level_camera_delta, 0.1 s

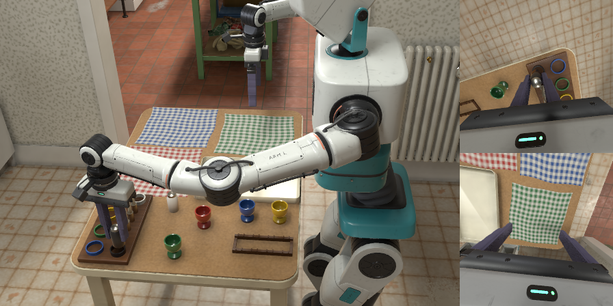R 43 848 1542, 0 100 0, 14 0 99, 128. L -329 937 990, 1 100 0, -96 1 29, 31. Base. Camera 1017, -3 58 82, 100 5 0

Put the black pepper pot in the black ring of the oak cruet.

R500500500 L496506501500500501496 B500500500
